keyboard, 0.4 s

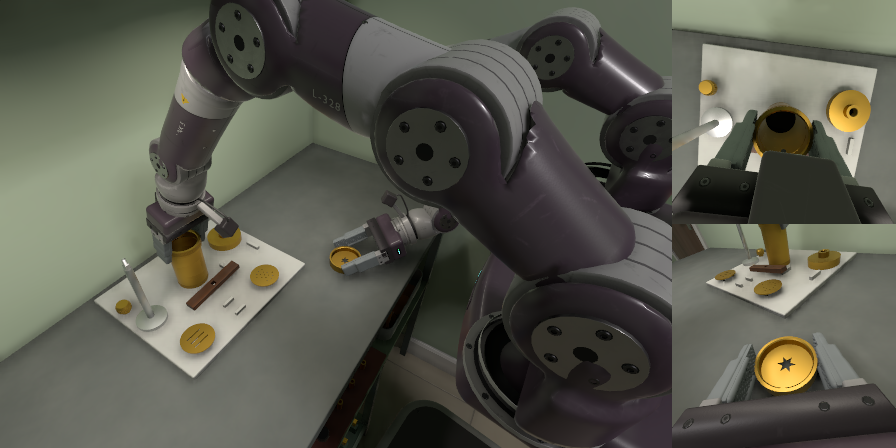R 38 555 544, -90 37 -21, -23 1 97, 66. L -266 475 486, -28 94 19, 58 1 81, 63. Base. Camera 575, 2 65 76, 100 -4 0

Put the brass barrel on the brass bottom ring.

R> x10 L> d13 r26 w2 e1 x10
